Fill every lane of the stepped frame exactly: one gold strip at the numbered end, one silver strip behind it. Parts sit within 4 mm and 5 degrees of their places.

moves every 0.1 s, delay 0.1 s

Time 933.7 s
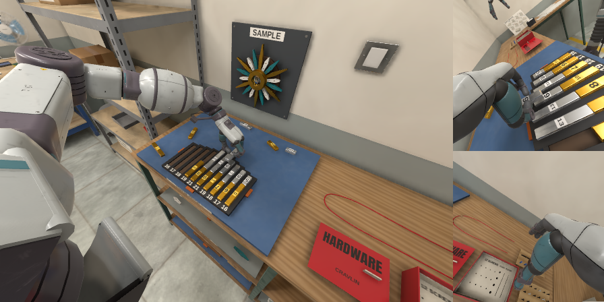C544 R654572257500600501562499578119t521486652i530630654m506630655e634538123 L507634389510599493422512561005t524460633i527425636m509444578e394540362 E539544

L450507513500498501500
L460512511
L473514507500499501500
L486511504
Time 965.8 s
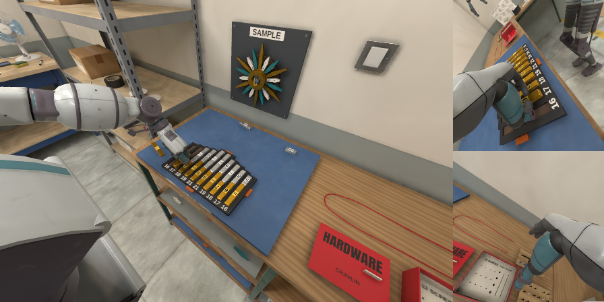C544 R654571257500600501562499578119t521486652i530630654m506630655e634538122 L452642386508599512419500558005t524460633i527425636m509445579e356540328 E539544

L498503501495500494500
L498503501495500494500
hold
hold
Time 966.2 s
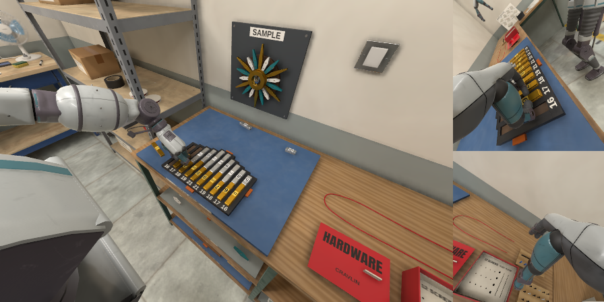C544 R654571257500600501562499578119t521486652i530630654m506630655e634538123 L452643386514599507419508558005t524460633i527425636m509445579e357541329 E539544

L500500500500500499500
hold
hold
hold
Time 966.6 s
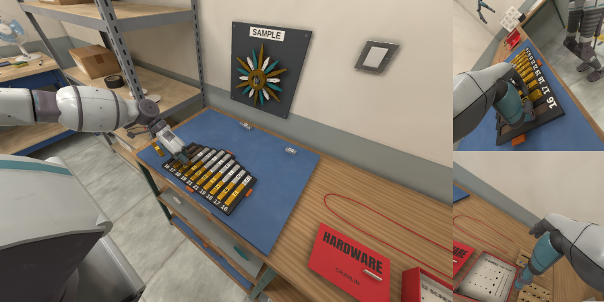C544 R654571257500600501562499578119t521486652i530630654m506630655e634538123 L452643386516599506419509558005t524460633i527425636m509445579e357541329 E539544

L500501500t501497499i500503499
Lt500501500i500501500
L500500500i500499500
L500496500t500501500
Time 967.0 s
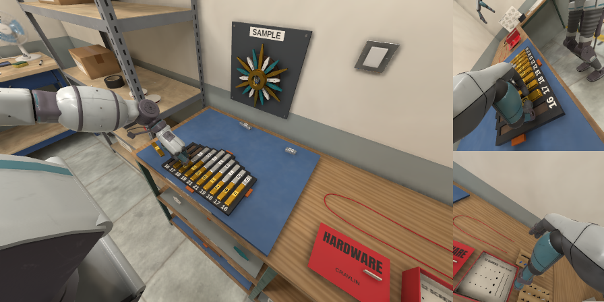C544 R654571257500600501562499578119t521486652i530630654m506630655e634538123 L452643386516599506419509558005t524461633i527425636m509445579e357541329 E539544

L500489501500499500500t500501500i500498500
L503482503500497500500t500502500i500498500m500500501
L512479510500491500500i500497500m500501506
L523480519500485500500t500501500m500500507
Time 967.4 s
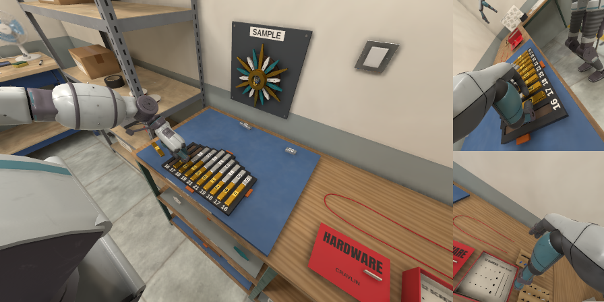C544 R654571257500600501562499578119t521486652i530630654m506630655e634538122 L453638386516599507418509556008t524462633i527423636m509445580e356540328 E539544

L534487530500481500500i499499500m500500508
L541496538500480499500m500500507
L546500541500479499500m500500506
L546501541500479499500
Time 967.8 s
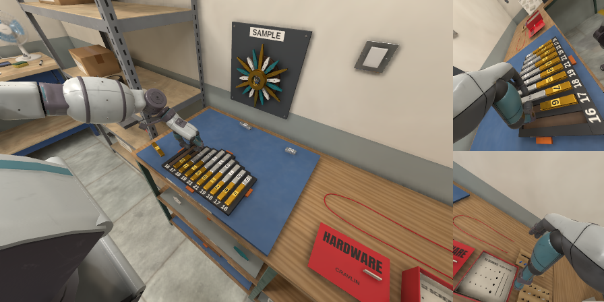C544 R654571257501600501562499578119t521486652i530630654m506630655e634537123 L466634399513599510406510533009t524463633i526421636m509446590e360541333 E539544

L546499541501479499500i500500499
L546500540501479499500e528500529
L546499541502479499500e532500529
L549499544502478499500e536498531
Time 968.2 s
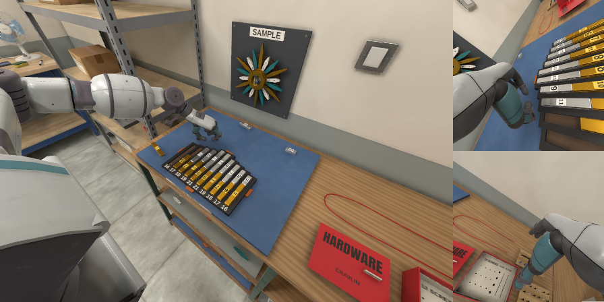C544 R654571257501600501562499578119t521486652i530630654m506630655e634537123 L483634414511599512401510506009t524463633i526422635m509445592e370543344 E539544

L551501544501478499500e540499532
L547502541501479500500e540497529
L546500541502479500500m499500501e544495529
L546498541502479500500e547493528
